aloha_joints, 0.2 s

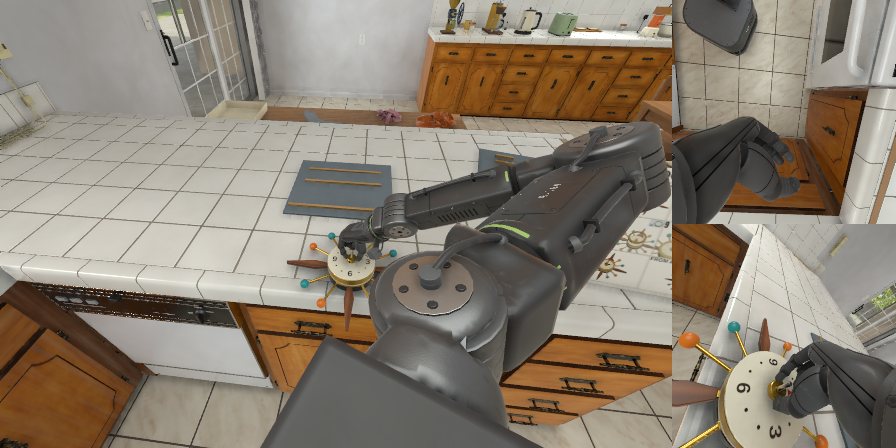R joints 72 121 -111 124 51 -20 35, 272 -493 69, 0 0 -100, 99 -15 0, 8, tips 6 25 105, 18 53 105, 6 37 59, -8 33 53, -18 34 48. L joints 11 97 -30 83 73 -62 -110, 382 714 170, 28 85 -44, 16 41 90, 21, tips 10 -18 104, 17 -47 105, 0 -56 107, -8 -34 51, -18 -31 46. Torso joints 849. Base. Head -62 43. Camera 91 -73 604, 35 -64 -68, -88 -47 0
[0.193, 1.700, -0.521, 1.444, 1.275, -1.079, -1.921, 0.26, 0.010, -0.018, 0.104, 0.017, -0.047, 0.105, 0.000, -0.056, 0.107, -0.008, -0.034, 0.051, -0.018, -0.031, 0.046, 1.261, 2.115, -1.945, 2.165, 0.892, -0.355, 0.609, 0.09, 0.006, 0.025, 0.105, 0.018, 0.053, 0.105, 0.006, 0.037, 0.059, -0.008, 0.033, 0.053, -0.018, 0.034, 0.048, 0.849, 0.000, 0.000, 0.000, -1.078, 0.750]

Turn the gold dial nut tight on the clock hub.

[0.193, 1.701, -0.522, 1.444, 1.275, -1.078, -1.920, 0.26, 0.010, -0.018, 0.104, 0.017, -0.047, 0.105, 0.000, -0.056, 0.107, -0.008, -0.034, 0.052, -0.017, -0.032, 0.046, 1.262, 2.115, -1.946, 2.165, 0.891, -0.356, 0.610, 0.00, 0.015, 0.036, 0.102, 0.014, 0.044, 0.102, 0.006, 0.037, 0.059, -0.008, 0.033, 0.052, -0.017, 0.034, 0.048, 0.849, 0.000, 0.000, 0.000, -1.077, 0.750]
